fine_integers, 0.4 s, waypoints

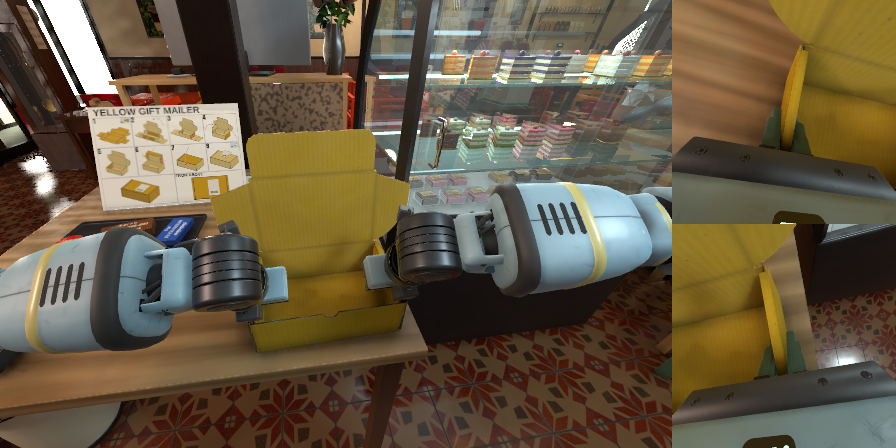R 588 -132 30, 53 4 -84, 8 -100 0, 9. L 570 102 31, 55 5 -83, 9 -100 0, 10. Base. Camera 241 -8 407, 83 -7 -56, -9 -100 0
58821,-13174,2996,-29939,-1231,-8708,888,57047,10241,3110,-29759,-1270,-9056,985,0,0,0

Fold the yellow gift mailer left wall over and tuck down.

58933,-13076,2628,-29747,-1266,-9197,33,57153,10331,1307,-29724,-1227,-9097,940,-11,21,2
